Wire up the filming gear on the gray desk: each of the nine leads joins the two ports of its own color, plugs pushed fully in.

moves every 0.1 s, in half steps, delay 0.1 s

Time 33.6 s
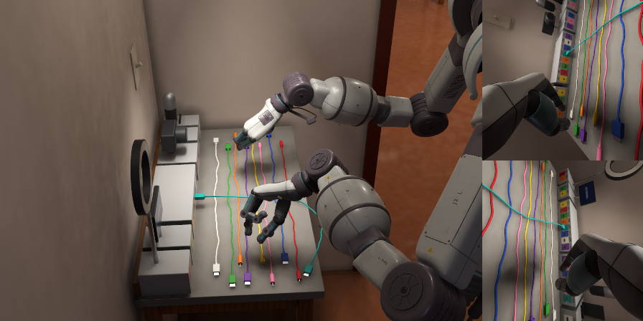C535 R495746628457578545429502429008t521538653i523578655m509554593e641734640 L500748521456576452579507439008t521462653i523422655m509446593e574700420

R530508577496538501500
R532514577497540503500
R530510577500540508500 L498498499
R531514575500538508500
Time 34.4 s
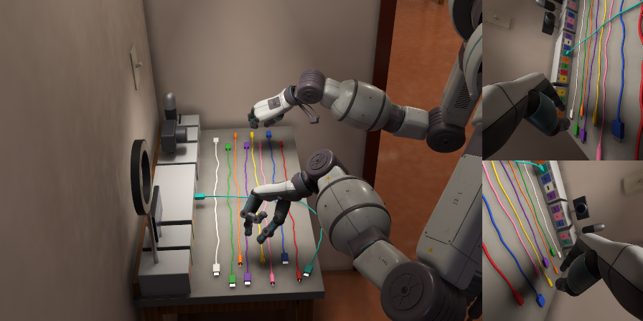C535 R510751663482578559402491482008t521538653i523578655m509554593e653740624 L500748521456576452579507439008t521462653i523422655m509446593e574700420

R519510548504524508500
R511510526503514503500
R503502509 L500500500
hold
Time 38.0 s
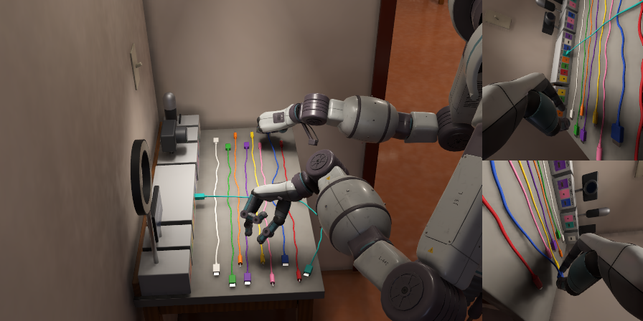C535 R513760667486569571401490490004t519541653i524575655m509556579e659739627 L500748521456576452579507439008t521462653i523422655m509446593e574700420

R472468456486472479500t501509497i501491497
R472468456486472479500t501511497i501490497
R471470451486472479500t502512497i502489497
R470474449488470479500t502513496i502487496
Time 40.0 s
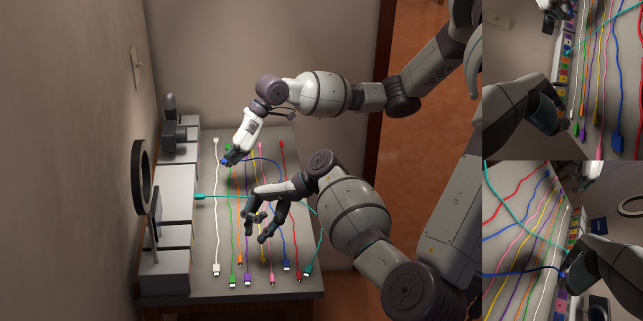C535 R482749606445581522473508404003t518541652i524574655m509556579e620723652 L500748521456576452579507439008t521462653i523422655m509446593e574700420

R474512456485470520500e497504491
R473514458483472520500
R473514458483472520500
R473512458484474518500t502511497i502489496
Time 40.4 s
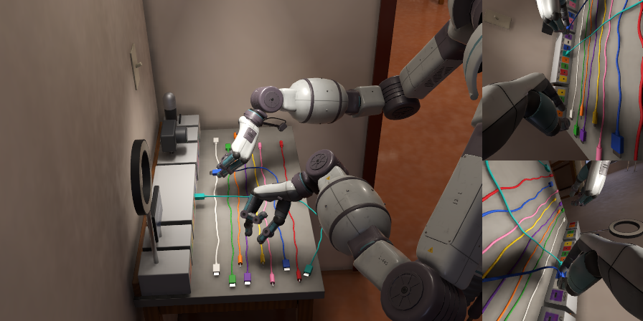C535 R475751596432573501494495400003t518541652i524574655m509556579e618724650 L500748521456576452579507439008t521462653i523422655m509446593e574700420

R477512468485480514500t502510498i502490497
R482508478489486509500t502505499i501495499
R492504487494492505500
hold
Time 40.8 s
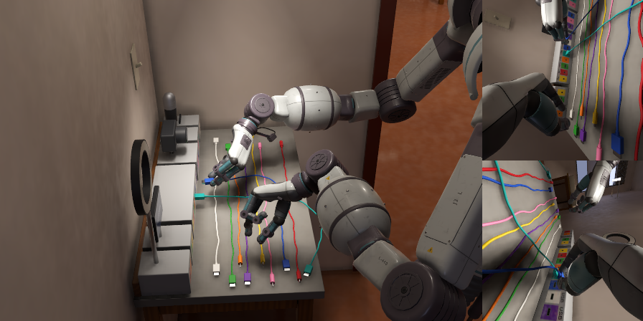C535 R471752588426566485508486401004t518541653i524574655m509556579e615724647 L500748521456576452579507439008t521462653i523422655m509446593e574700420

Rm500500501
hold
hold
hold
R497516503t502507498i501492497
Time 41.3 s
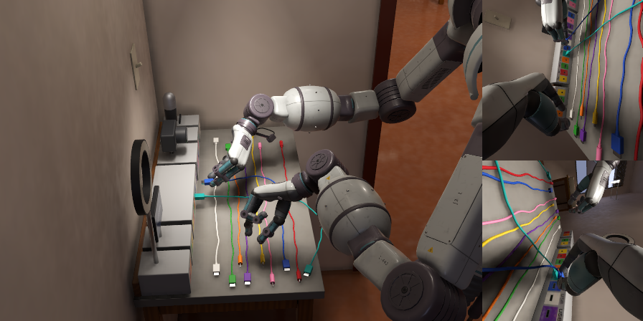C535 R471752588426566484509486401004t518541653i524574655m509556579e614724646 L500748521456576452579507439008t521462653i523422655m509446593e574700420

R492530506500498500500
R490534505t502509498i501491498m500500499
R491524503i501492498
R492516500
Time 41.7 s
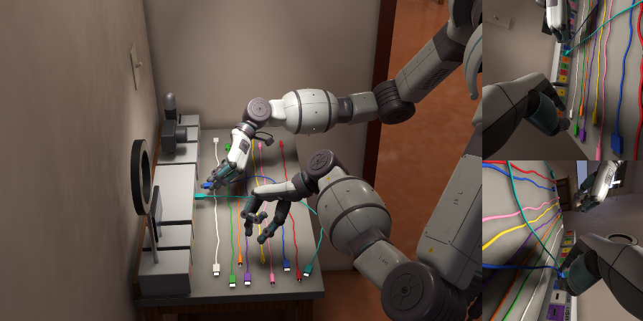C535 R469757589426566483510486401004t518541653i524574655m509556579e613725645 L500748521456576452579507439008t521462653i523422655m509446593e574700420

R490506497
R490502499
R489502501
R491500501
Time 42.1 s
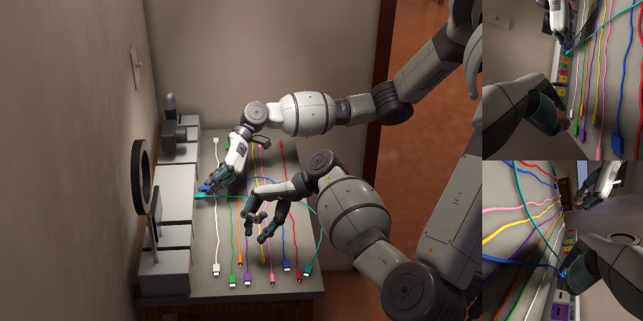C535 R467759589426566483510486401004t518541653i524574655m509556579e611725643 L500748521456576452579507439008t521462653i523422655m509446593e574700420

R492500500
R494500500
hold
R496500499t501511497i501490497
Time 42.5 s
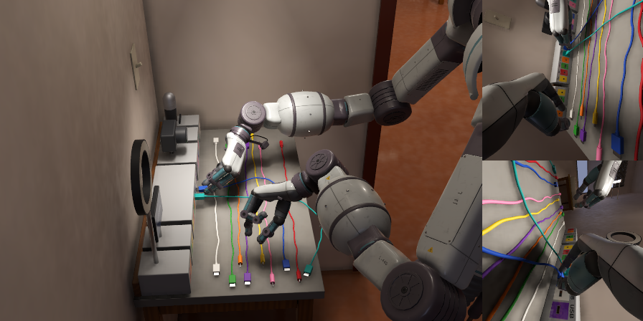C535 R465760589426566483510486401004t518541653i524574655m509556579e610724643 L500748521456576452579507439008t521462653i523422655m509446593e574700420

R497502497t502514496i502488496
R497502495t502515495i502486495
R495502494498500499500t502517495i502484495
Rt503515496i502486496
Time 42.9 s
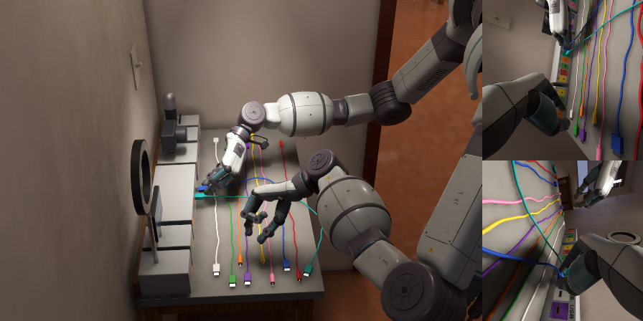C535 R465760588426566484510486401003t518541653i525573655m509556579e610724643 L500748521456576452579507439008t521462653i523422655m509446593e574700420

R498500499t503509498i501492498
R497500501497500501500t503511498i501490497
R496500505t503513497i502488496
R494502505496500499500t503516495i502486495
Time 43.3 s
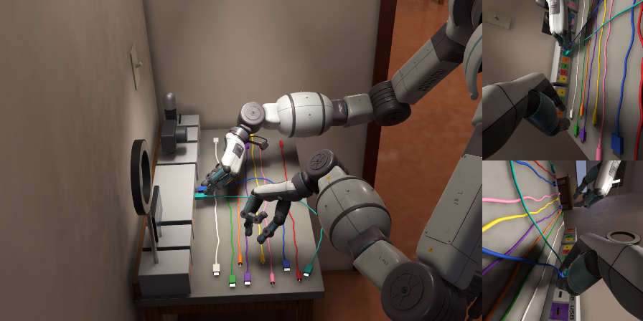C535 R465760588426565482510484402003t518541653i524573655m509556578e609724642 L500748521456576452579507439008t521462653i523422655m509446593e574700420

R493500502496500499500t503517494i502484494
R494502498496500501500t503519494i502483494
R492502498496500501500t504520494i503482494
hold
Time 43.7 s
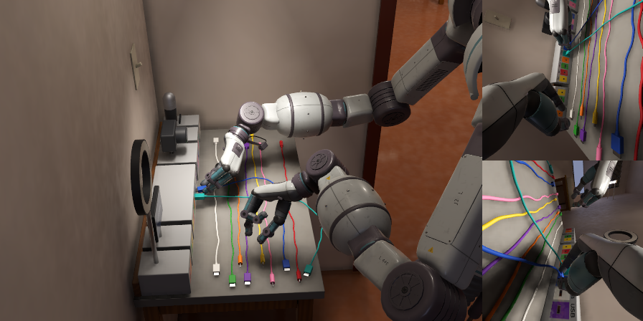C535 R465760589427565481510482402003t517541653i524573655m509556578e609724641 L500748521456576452579507439008t521462653i523422655m509446593e574700420

hold
R494502498
hold
R494502498498502499500t505524492i503479492
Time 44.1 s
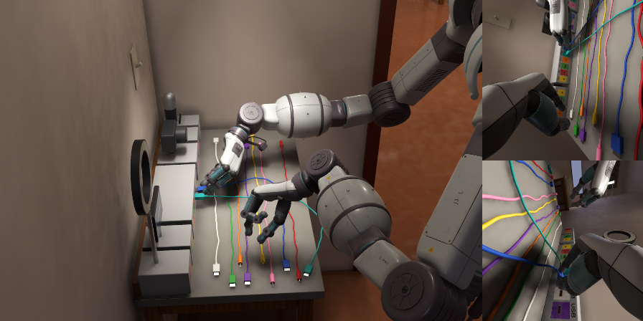C535 R464760589427565480510481402003t517541653i525572655m509556578e609724641 L500748521456576452579507439008t521462653i523422655m509446593e574700420

R490504497498504499500t506531488i504472488
R489504496496506501500t506532488i504472487
R487504496496504501500t506533487i504471487
R486504498496504501500
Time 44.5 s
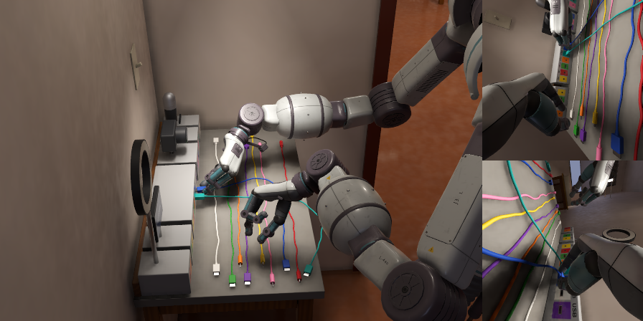C535 R464760588427565480507479403002t517541652i524572654m509556578e609725640 L500748521456576452579507439008t521462653i523422655m509446593e574700420

hold
R488504498498500499500
hold
hold
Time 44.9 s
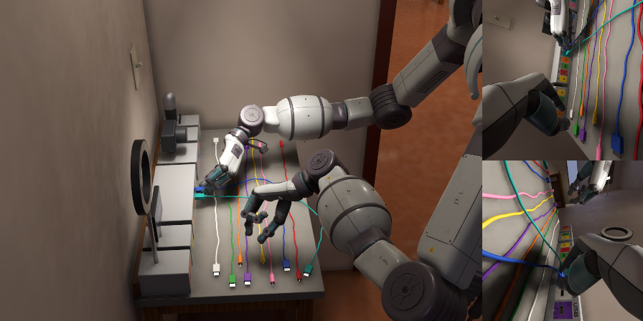C535 R463760588426565480506477403002t516542652i524572655m509556578e609725639 L500748521456576452579507439008t521462653i523422655m509446593e574700420

R492502500
Rt508535485i506467484
R490502499497502501500t508538484i507465483
R488502498496502501500i507464482
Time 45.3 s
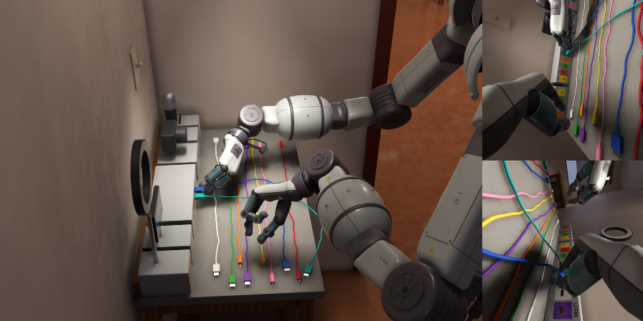C535 R463760588426565480506476403001t517542652i525573655m509556578e609725639 L500748521456576452579507439008t521462653i523422655m509446593e574700420

R485504500496502501500
R481504500494502500500
R477504499
R475504500
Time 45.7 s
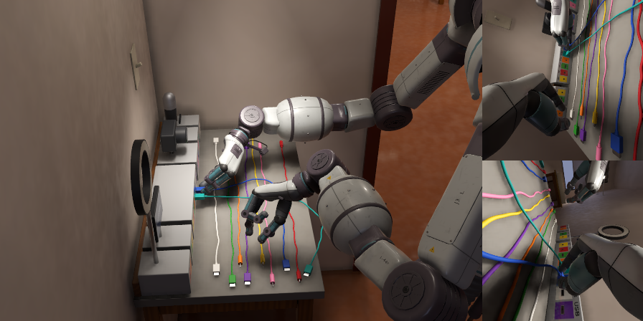C535 R463760588426564478504472404001t517543652i525572655m509556578e609726638 L500748521456576452579507439008t521462653i523422655m509446593e574700420

R473504500
R470506501
hold
hold
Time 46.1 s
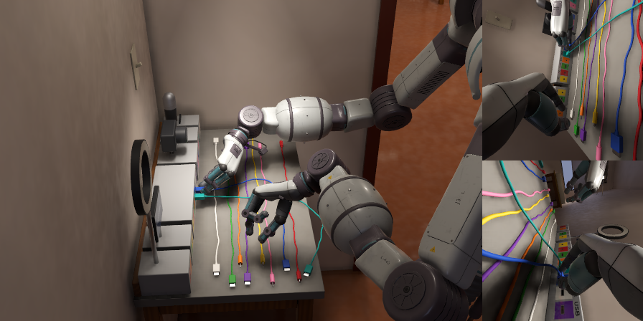C535 R463760588426564478505472404001t517542652i525572655m509556578e609726638 L501747521456576452579507439008t521462653i523422655m509446593e574700420

hold
R481504500t504520494i502481493
R487504500t499500500i500499500
R494502500500500500500t500499500i500501500
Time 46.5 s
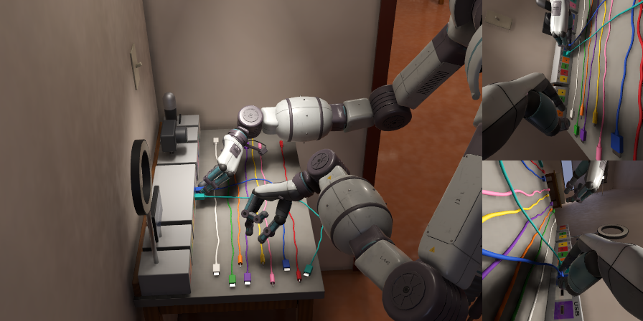C535 R462760588426564478505472404002t517542652i524573655m509556578e608726638 L500748521456576452579507439008t521462653i523422655m509446593e574700420

R499500502
R500500500t501500500i500501500
R500498500t501500500
R502492501t501498500i500502500
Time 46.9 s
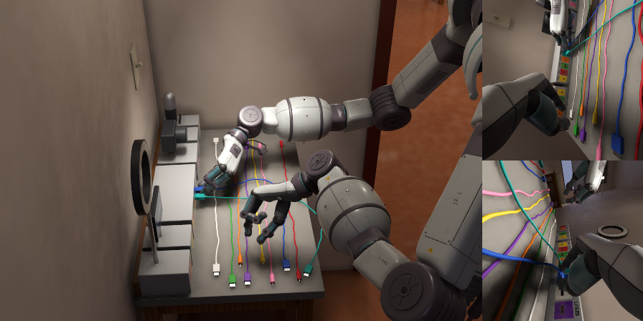C535 R463760588426564478505472404005t516540653i525574655m509556578e609726638 L500748521457576452579507439008t521462653i523422655m509446593e574700420

R504488499t501498499i500503499
R511482499
R516478501
R527474502t501500501i499501501m500499506
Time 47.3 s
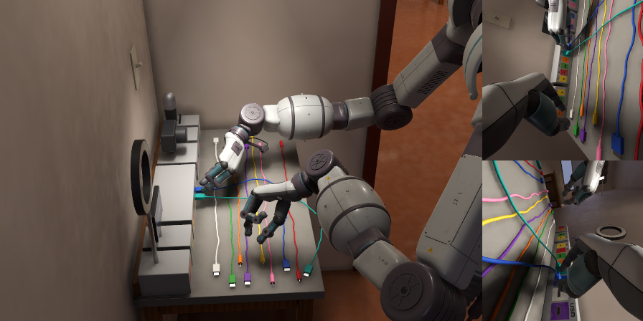C535 R464757588426564478505472404008t517538652i525577654m509556578e610726639 L500748521456576452579507439008t521462653i523422655m509446593e574700420

R531470501t503500501m500498509
R523478501t503500501m500498509
Rt503500501m500500506
Rm500501505
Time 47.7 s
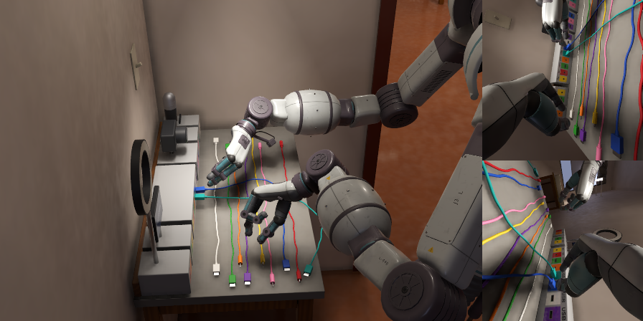C535 R469752588426564478505472404007t520538653i524578655m509554589e615726643 L500748521456576452579507439008t521462653i523422655m509446593e574700420

Rm500500503
Rm500500503
hold
R502498507501502498500 L498500499500498500500
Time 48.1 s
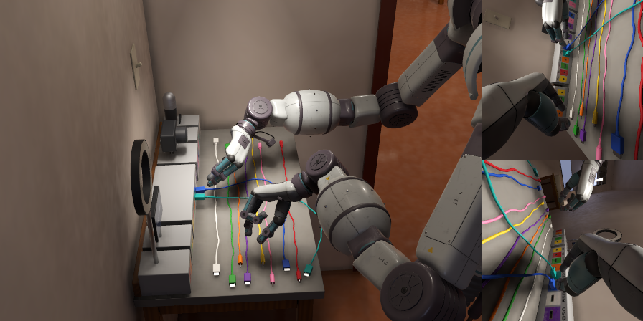C535 R469752588426564478505472404007t521538653i524578655m509554592e615726643 L500748521456576452579507439008t521462653i523422655m509446593e574700420

R507494517503508497500 L494500498500494500500
R516490530508516494500 L490500497502492501500
R523488541512524489500 L490500499502492501500
R524484550513530485500 L490500499499490502500
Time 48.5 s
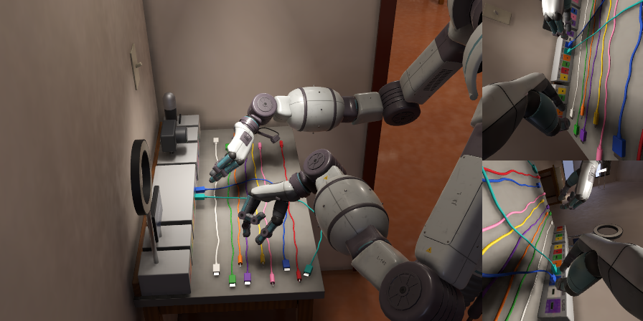C535 R471751593427567487496476403007t521538653i524578655m509554593e618726646 L498748520458577451581508442008t521462653i523422655m509446593e574701421

R525482554511532485500 L486500498499486502500
R523486553509532484500 L482502497499484502500
R517488552509532486500e521508498 L478500495499482502500
R510488554506534487500e514512488 L478500495501482503500
